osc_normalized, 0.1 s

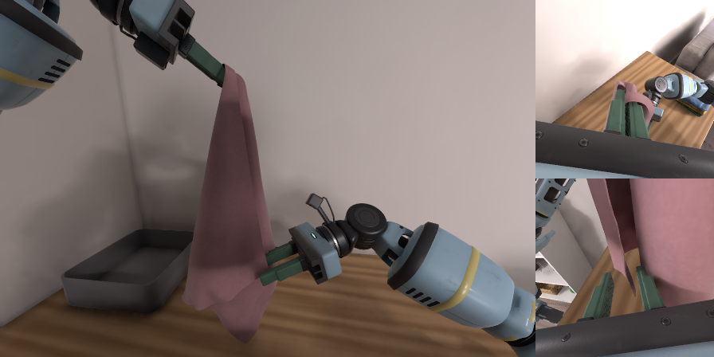R 534 58 978, -33 89 -30, 94 34 0, 31. L 556 123 1303, 57 -64 -51, -80 -58 -16, 3. Base. Head 8 12. Camera 252 13 1208, 97 14 -21, 14 -99 0

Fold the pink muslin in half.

[-0.006, 0.025, -0.011, 0.000, 0.000, 0.000, 0.43, 0.000, 0.000, 0.000, 0.000, 0.000, 0.000, 1.00, 0.000, 0.000, 0.000, 0.000, 0.000]
